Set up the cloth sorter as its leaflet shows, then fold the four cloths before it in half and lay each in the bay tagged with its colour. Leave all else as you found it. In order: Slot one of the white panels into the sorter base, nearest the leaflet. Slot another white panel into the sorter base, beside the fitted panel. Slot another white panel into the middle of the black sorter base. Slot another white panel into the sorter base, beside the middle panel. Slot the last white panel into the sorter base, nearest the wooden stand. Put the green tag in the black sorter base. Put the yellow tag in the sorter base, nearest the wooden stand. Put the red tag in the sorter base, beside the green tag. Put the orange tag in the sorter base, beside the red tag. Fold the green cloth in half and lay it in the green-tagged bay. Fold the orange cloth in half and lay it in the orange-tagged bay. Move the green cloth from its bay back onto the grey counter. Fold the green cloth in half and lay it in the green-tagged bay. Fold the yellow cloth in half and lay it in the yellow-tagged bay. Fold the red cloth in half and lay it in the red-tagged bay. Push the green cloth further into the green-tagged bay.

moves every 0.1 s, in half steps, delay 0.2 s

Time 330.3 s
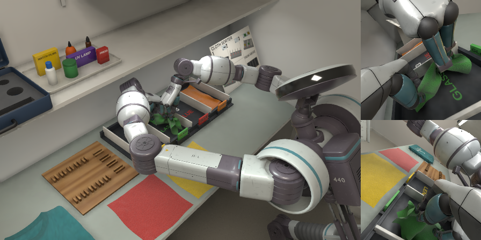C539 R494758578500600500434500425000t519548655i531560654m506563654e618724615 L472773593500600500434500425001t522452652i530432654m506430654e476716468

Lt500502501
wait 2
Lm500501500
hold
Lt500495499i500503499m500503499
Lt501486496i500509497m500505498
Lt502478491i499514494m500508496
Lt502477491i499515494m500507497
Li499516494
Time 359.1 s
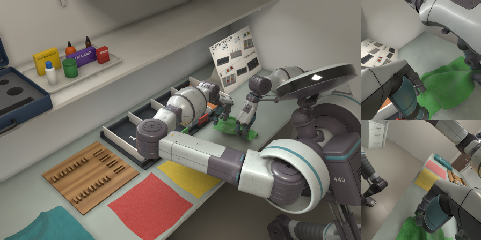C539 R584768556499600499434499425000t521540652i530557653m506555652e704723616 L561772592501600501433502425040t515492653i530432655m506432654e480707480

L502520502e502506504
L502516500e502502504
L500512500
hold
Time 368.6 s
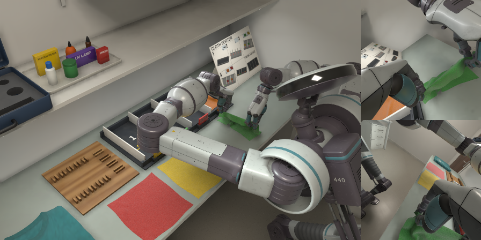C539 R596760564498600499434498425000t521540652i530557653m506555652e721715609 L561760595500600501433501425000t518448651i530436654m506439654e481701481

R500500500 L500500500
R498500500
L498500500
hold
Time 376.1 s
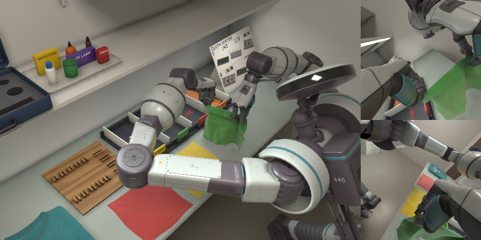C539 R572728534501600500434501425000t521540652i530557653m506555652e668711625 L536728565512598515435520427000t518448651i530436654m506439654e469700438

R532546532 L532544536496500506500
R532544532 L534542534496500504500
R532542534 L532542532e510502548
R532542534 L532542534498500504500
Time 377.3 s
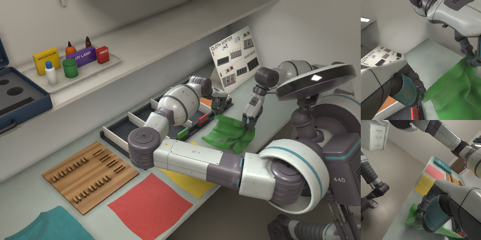C539 R589756554500600500434500425000t521540652i530557653m506555652e709718615 L554757586505600506434508426000t518447651i530436654m506439654e475706467

R534540536 L534540536498498502500
R534538536 L534538536498498504500e524506548
R536534538 L536534538e528504552
R538530540 L538530540500500502500e530508552
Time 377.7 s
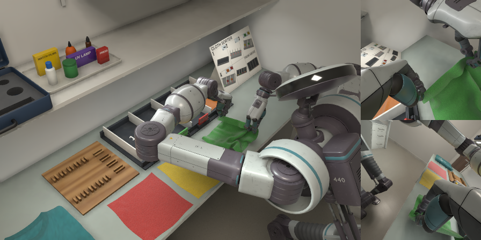C539 R596765561500600500434500425000t521540652i530557653m506555652e720716609 L561766593503600503434504425000t518447651i530436654m506439654e480708479

R534524536 L534524536500500502500e528510546
R530518532 L528516532500500502500e524506538
R522512524 L522512524e518504528
R516508516 L516510518
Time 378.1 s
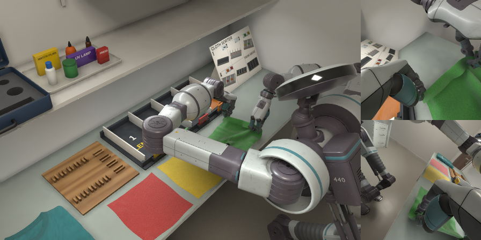C539 R604771570500600500434499425000t521540652i530557653m506555652e730712604 L568772602501600501434502425000t518447651i530436654m506439654e485710489

R508504508
L502502502
hold
R500500500
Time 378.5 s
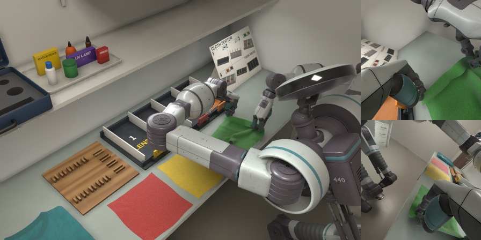C539 R607773574500600500434500425000t521540652i530557653m506555652e733709602 L572774606501600501434501425000t518447651i530436654m506439654e488711494

hold
hold
hold
L502500502
L504500504
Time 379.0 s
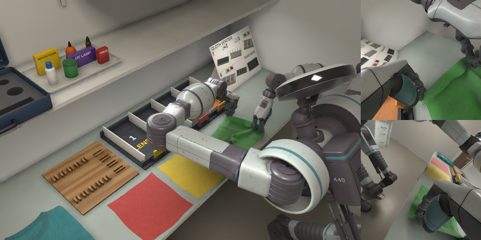C539 R607773574500600500434500425000t521540652i530557653m506555652e733709602 L572774606501600501434502425000t518447651i530436654m506439654e488711494

L508500508
R500500502 L510500510
L512500512
R500500502 L512500512
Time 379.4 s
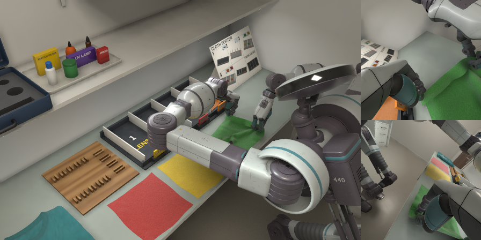C539 R607773574500600500434500425000t521540652i530557653m506555652e733709602 L573774607501600501434502425000t518447651i530436654m506439654e489711495

L514500514
R500500502 L514498514
L516498514
R500500502 L514500514
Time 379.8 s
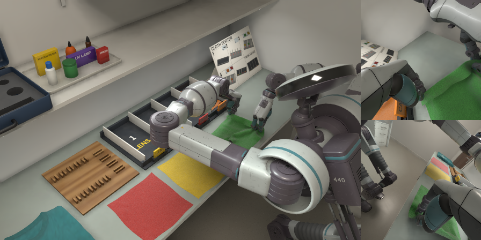C539 R607773574500600500434500425000t521540652i530557653m506555652e733709602 L575774609501600501434502425000t518447651i530436654m506439654e491711498

L512500512e512494516
L510500510
L508500508
L506500504
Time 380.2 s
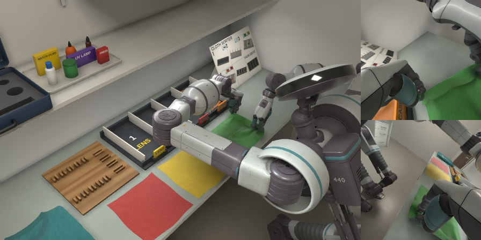C539 R607773574500600500434500425000t521540652i530557653m506555652e733709602 L578774612501600501434501425000t518447651i530436654m506439654e493711501

R500500502 L502500502
hold
hold
hold
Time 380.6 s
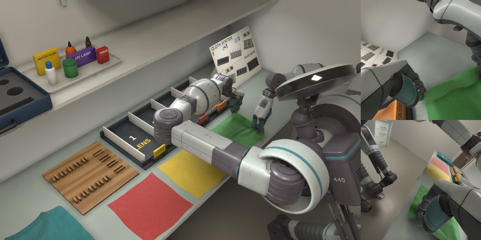C539 R607773575500600500434500425000t521540652i530557653m506555652e733709602 L579774613501600501434502425000t518447651i530436654m506439654e494711503

hold
Rt503520494m501497498
Rt502511497i499497498m500506501 Lt505490496i500506497m500498499
Rt500490501i500526505m499529504 Lt503516502i500483502m499477503
Rt500471502i500540503m499543505 Lt503533503i500469502m499459502
Rt500466502i500544501m500542502 Lt503538503i499463501m499465502
Rt500477501i500527498m501524499 Lt500532500i500475499m501482498
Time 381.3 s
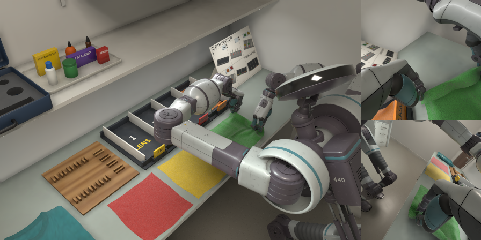C539 R607773575500600500434500425001t521541651i529561654m506564653e733709602 L579774613501600501434502425000t518448651i530433654m506434654e494711503

Ri500514498m500511498 Lt500517499i500486498m501490498
Li500494499
Rt500500499 Lt500502500i500497500
Lm500498500
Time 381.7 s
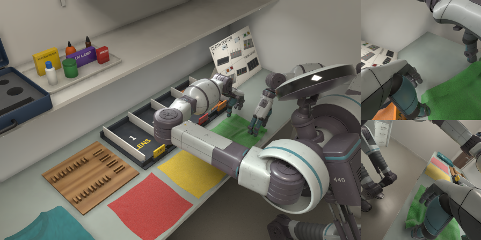C539 R607773575500600500434500425074t521509654i530604655m506604655e733709602 L579774613501600501434502425070t521488653i530397655m506399655e494711503

hold
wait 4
R502494500 L500494500
R502488500 L502486500
R500480500 L502476500
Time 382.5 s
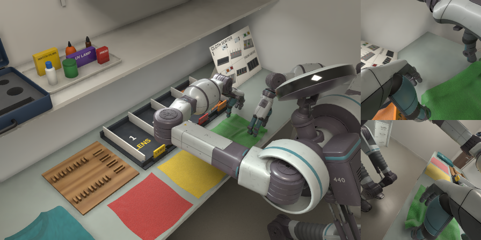C539 R607773575500600500434500425076t521509653i530606655m505606655e733709602 L579774613501600501434502425076t521490653i530394655m506394654e494711503

R500472500 L502470500
R498464498 L500462498498500502500
R496460496 L498458492e496468496
R490466488 L490464480e488472486
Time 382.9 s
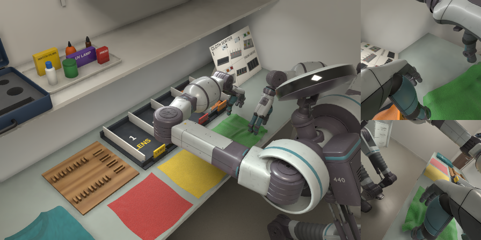C539 R607769575500600500434500425076t521509653i530606655m505606655e734708601 L579770613501600501434502425076t521490653i530394655m506394654e494709503

R482478482 L480474470e478482472
R476488478 L474488462e474492466
R474494476 L472494460e472496462
R476498474 L474500458e472500460
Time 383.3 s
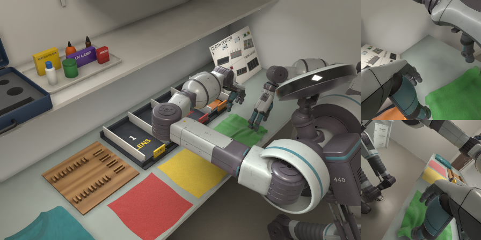C539 R606762572500600500434500425076t521509653i530606655m505606655e732709603 L578762609500600501434500425076t521490653i530394655m506394654e492704500

R476500476 L474500458e472500458
R476500476 L474500458e472502456
R474502474 L472500460e474502458
R474500474498500502500e470510518 L472500460e476500456
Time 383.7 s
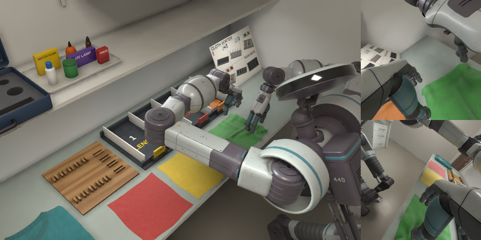C539 R600762567500600500434500425076t521509653i530606655m505606655e725712607 L572762600500600501434501425076t521490653i530394655m506394654e486703491

R476500474e470508516 L472500460e476502456
R476500476e470510516 L474500460500500498500e478502456
R476504476 L474502460e476502452
R476508476 L474508460
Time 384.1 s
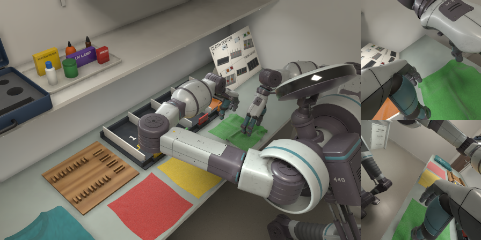C539 R595762562500600499434499425076t521509653i530606655m505606655e719715610 L566761592500600501434501425076t521490653i530394655m506394654e481703482

R478514476 L476516462
R484522484 L486524472
R490528490 L494530482
R496528496 L500528490
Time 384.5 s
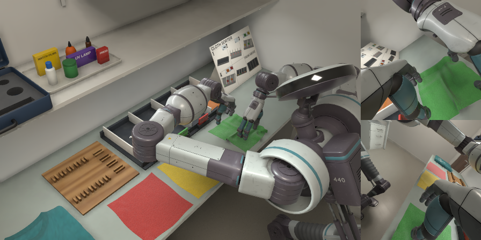C539 R590763556499600499434499425076t521509653i530606655m505606655e712719613 L561763583501600501434502425076t521490653i530394655m506394654e477705472

R500522498 L500520496
R500512500 L500510498
hold
hold
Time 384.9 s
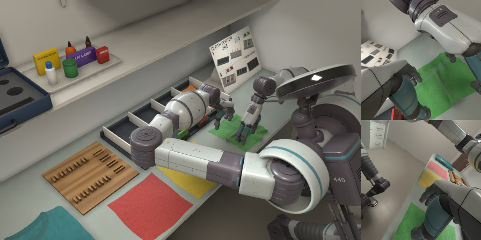C539 R589769555499600499434499425076t521509653i530606655m505606655e710721614 L561768580501600501434502425076t521490653i530394655m506394654e476708470

hold
R502502502 L502504504
R504504506 L504506506
R508508508 L506508510e502498508
R510510510 L508510512
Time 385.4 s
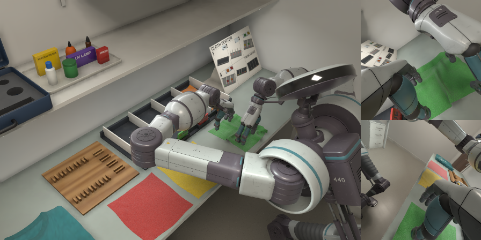C539 R589769555499600499434499425076t521509653i530606655m505606655e711722613 L561769580501600501434501425076t521490653i530394655m506394654e476708470

R510514512 L510514514
R510518514 L512518514
R510522512 L510522512
R506522508 L506524508
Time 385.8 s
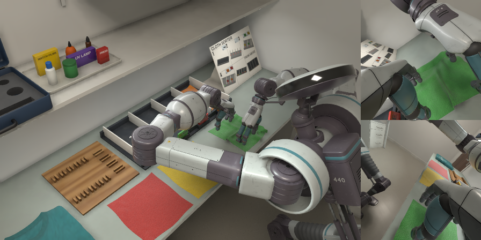C539 R591772557499600499434499425076t521509653i530606655m505606655e713721612 L562771583501600501434501425076t521490653i530394655m506394654e477709473

R502520504 L504522506
R500518500 L502520502
R500514500 L500516500
R502510500 L500510500
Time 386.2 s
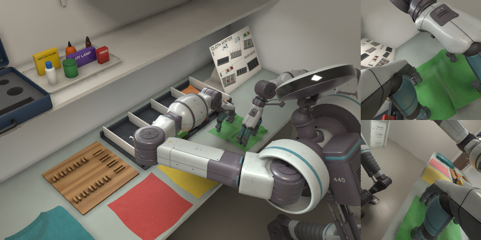C539 R592776559499600499434499425076t521509653i530606655m505606655e716721611 L564776585501600501434501425076t521490653i530394655m506394654e478712475

R502506500 L500504500
hold
Rm501500500
Rt501500501 L500504502t501500500
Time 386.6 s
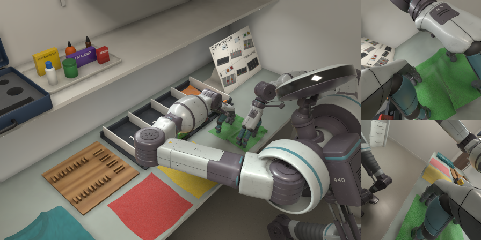C539 R592778559499600499434499425076t521510653i530606655m505606655e716722611 L564778585501600501434501425076t521490653i530394655m506394654e478713475

hold
L498504504
L494504506
R502506498 L492504508e500496500
L492504508502502498500t499499500
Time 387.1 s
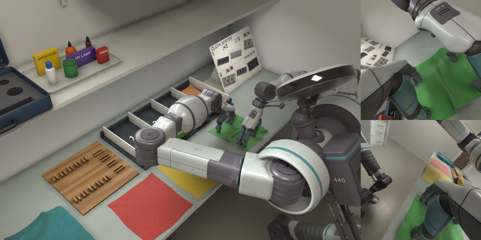C539 R592778559499600500434499425076t521510654i530607655m506606655e716722611 L564778585501600501434501425077t522491653i530394655m506394654e479713476

L492504508t497499500
R502506498t502499500 L490504508t497498500
R504506498 L490504510t496498499
L492504508t495498499
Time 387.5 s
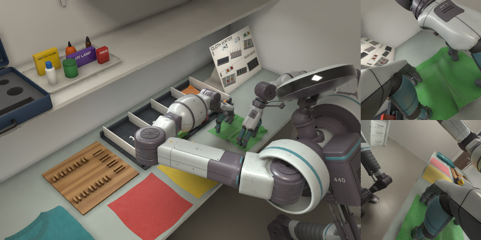C539 R592778559499600500434499425076t520510654i530607655m506606655e716722611 L563778586501600501433501425077t524491653i530394655m506394654e479712476

Rt503500500 L496504506
Lt495499500
Rt504500500
hold
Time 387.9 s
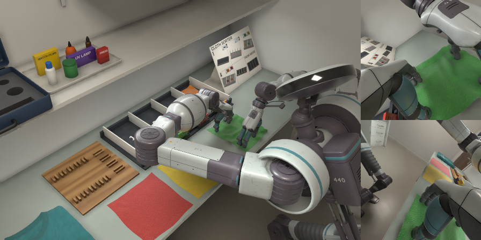C539 R592778559499600500434499425076t520510653i530607655m506606654e716722611 L561778588501600501433501425076t522490653i530394655m506394654e479713476

hold
R502502500t504500500 L498498502
R502498500 L500492502
R502490500t503500500 L502482504t499500500
R502484500t499500500 L504474504t502501500
R504478502t498500500 L510470508
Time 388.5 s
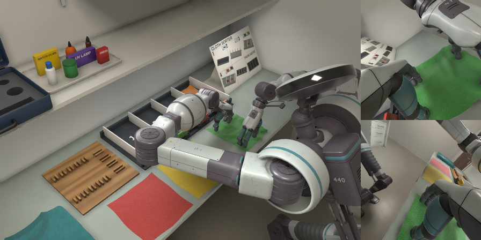C539 R593778559499600499434499425076t523510653i530607655m506606655e716721611 L561778588501600501433502425075t519490653i530394655m506394654e479713476

R504476504 L516472514
R506478508t498500500 L524480522
R510482512 L528490526500498500500t501500500e518486536
R514488516 L530496526
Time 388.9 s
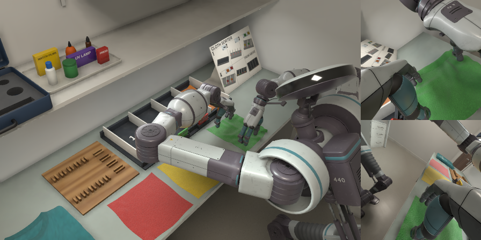C539 R593773559499600499434499425076t522510653i530607655m506606655e717720611 L563772590501600501433502426076t520490653i530394655m506394654e480710478

R516492518 L530496526
R516496516 L526498524
R514498514 L522498522
R510500510 L516500516
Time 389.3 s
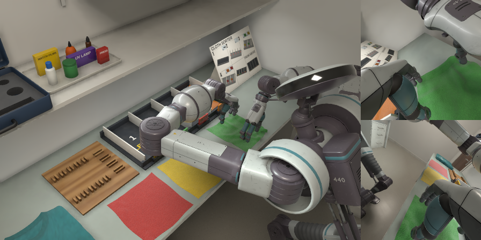C539 R596771562499600499434499425076t521510653i530607655m506606655e721717609 L569770595501600501434502425076t521490653i530394655m506394654e483709486

R506500506 L512500510
hold
hold
R500500500
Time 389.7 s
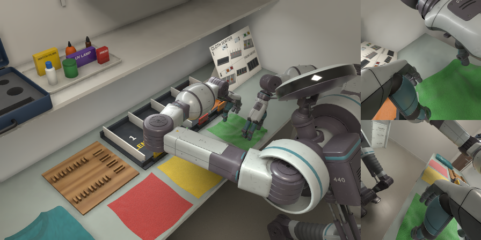C539 R598770564499600499434499425076t521510653i530607655m506606655e724716608 L573770599501600501434502425076t521490653i530394655m506394654e486709490

hold
Lt500502500i500509500m500508500
Li501508501m499507502
Li502506502
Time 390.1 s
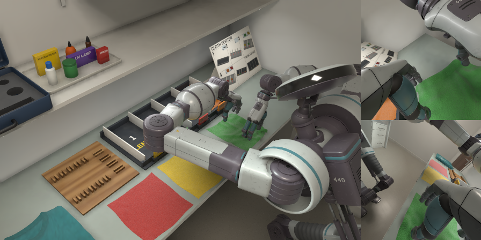C539 R598770565499600499434499425076t521510653i530607655m506606655e724716607 L573770599501600501434502425076t521490653i530394655m506394654e486709490

Li502506501m499506502
Li501506501m499506502
L500500502i500506501m500506502
Li499506501m500507501
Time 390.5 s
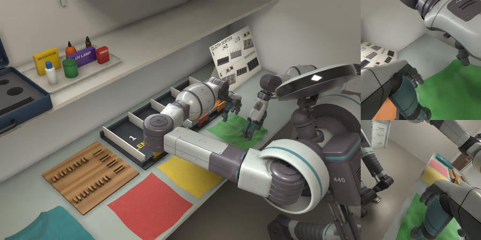C539 R598770565499600499434499425076t521510653i530607655m506606655e724716607 L573770599501600501434502425068t521492653i532404656m505403657e486709490

Li499506501m500509500
Li499506500m500509499
Li500508500m501510499
Li500509499m501510498
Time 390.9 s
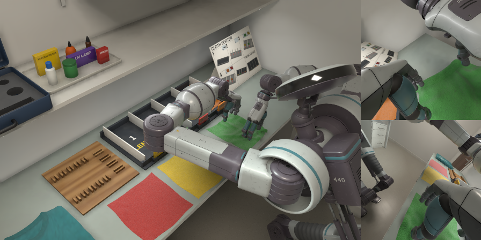C539 R598770565499600499434499425076t521510653i530607655m506606655e724716607 L573770599501600501434502425060t521492653i531411657m504412658e486709490

Li500509499m501509498
Li499509498m500510498
Rt500498500i500491500m500491500 Li499509498m500509498
Ri501491501m499492502 Li499508499
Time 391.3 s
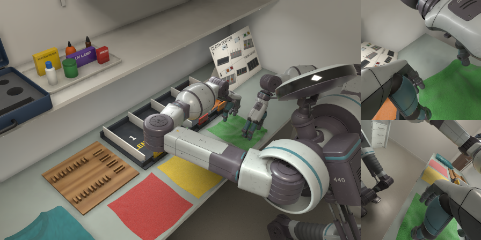C539 R598770565499600499434499425076t521510653i530607655m506606655e724716607 L573770599501600501434502425049t521492653i531421656m505424656e486709490

Ri502494502m498494503 Li500506499
Ri501494501m498494502
Ri501494501m499494502
Ri500494501m500493501
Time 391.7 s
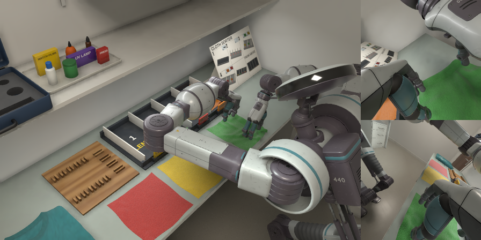C539 R598770565499600499434499425070t521508653i531599656m505599657e724716607 L573770599501600501434502425041t521492653i530431655m505432654e486709490

Ri500494501m500492501
Ri499494501m501491500
Ri499493500m501490499
Ri499492500m501490498
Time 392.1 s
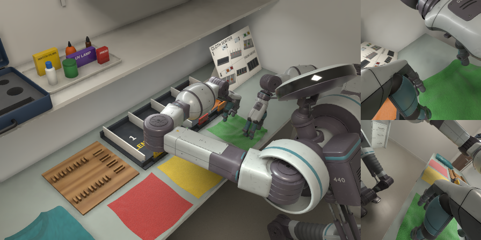C539 R598770565499600499434499425062t521508653i531591657m504590658e724716607 L573770599501600501434502425040t521492653i530431654m505432654e486709490

Ri500491499m500490498
Ri500491499m500490498
Ri500490498m500490498
Ri499491498
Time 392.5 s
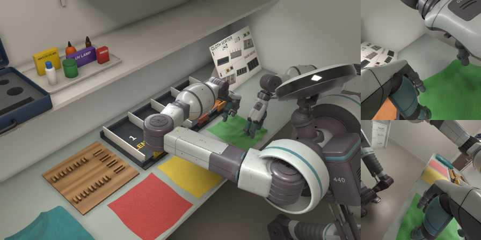C539 R598770565499600499434499425051t521508653i531581657m505577656e724716607 L573770599501600501434502425040t521492653i530431654m505432654e486709490

R500502500i499491498 L500502500
R500506500 L500506500
R500510500 L500510500
R500514502 L500514500
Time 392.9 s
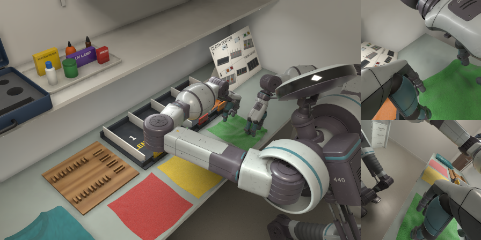C539 R598771565499600499434499425041t521508653i530570655m505569655e724716607 L573770599501600501434502425040t521492653i530431654m505432654e486709490

R500516502 L500516500e500502500
R500518500 L500518500
R500518500 L500518500
R500518500 L500520498
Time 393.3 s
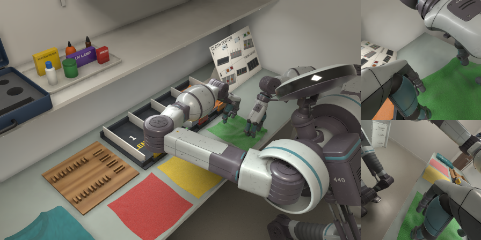C539 R598774565499600499434499425040t521508653i530568654m505569655e724716607 L573773599501600501434502425040t521492653i530431654m505432654e486710490

R500516500 L500518500
R500514500 L500516500
R502510500 L500512500
R502508500 L500508500
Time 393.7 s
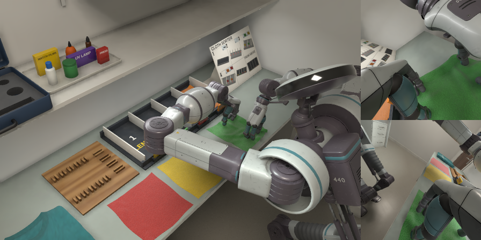C539 R598777565499600499434499425040t521508653i530568654m505569655e724717607 L573777599501600501434502425040t521492653i530431654m505432654e486712490

Rm501499500
R500506502 Lt499499501
Ri501502501 Lt499495501
Rm501499499 Lt499493501i500501500
Lt499494501
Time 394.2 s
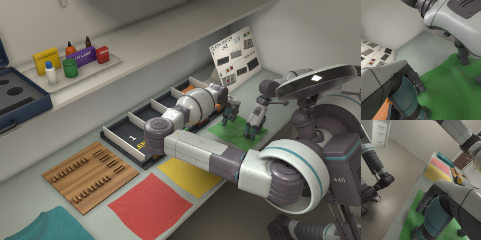C539 R598778565499600499434499425040t521508653i529567654m506568655e724717607 L573778599501600501434502425040t521492653i530432654m505432654e486713490

Ri501503502m499500500 Lt498495501
Ri501504502 Lt497496501
Ri500505502 L500506502500500500500t496501500i500499500
Ri500506501 L500506502t495506499
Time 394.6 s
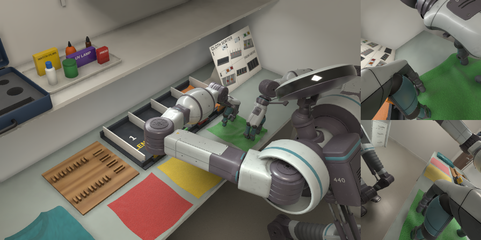C539 R598778565499600499434499425039t521508653i530567655m507567654e724718607 L573778599501600501434501425038t521490654i530432654m505432654e486713490

Ri499505500 Lt494511498
Ri499506501 Lt494514497
Ri500506500
R500506500i500505501 Lt503499499
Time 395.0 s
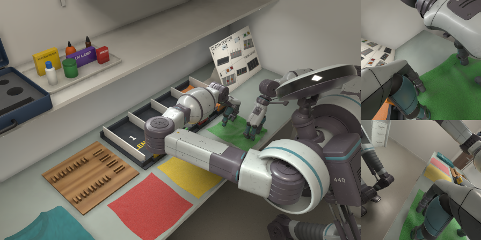C539 R598778565499600499434498425040t521508653i530568655m505568654e724717607 L573778599500600500434501425042t518494654i530432654m505432654e486713491

Ri501505501e500490502 Lt505494501
Ri501500501m501501500 Lt507483502i499501500
Ri500497500 Lt505479502i499503500
Ri500495500 Lt503478501
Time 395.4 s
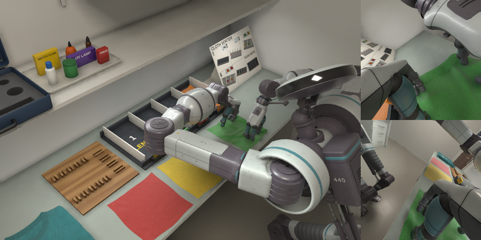C539 R598778565499600499434499425041t521508653i529570654m505568654e723717607 L573778599501600501434501425048t518500652i530432654m505432654e486713491

Ri500495499 Lt501478500
Ri500496500 Lt499478499i501499500
Ri500499500m499500500 Lt499478498
Ri500502501 Lt498478497i501498500
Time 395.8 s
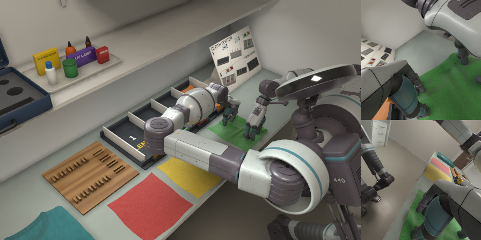C539 R598778564499600499434499425039t521507653i530566654m506569654e723716608 L572778599500600501434501425031t521484654i529434654m505432654e486713491

Ri500505501 Lt499478496
Ri500506501 Lt500479495
Ri500506501 Lt501482495i500499500
Ri500506501 Lt505488499i499497501
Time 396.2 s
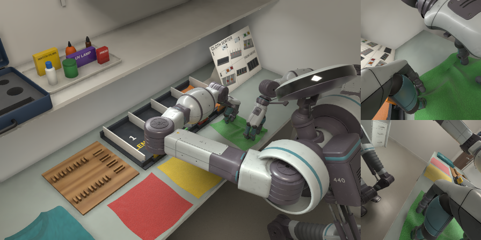C539 R598778565499600499434499425039t521508653i530566654m506569654e724716607 L573778599500600501434501425009t519462652i530433654m505432654e486713491

Ri500507501 Lt507491500i499496502
Lt508491500i499496502
Ri500507502 Lt507493499
Rt503519500i500503501m501500500 Li500499500
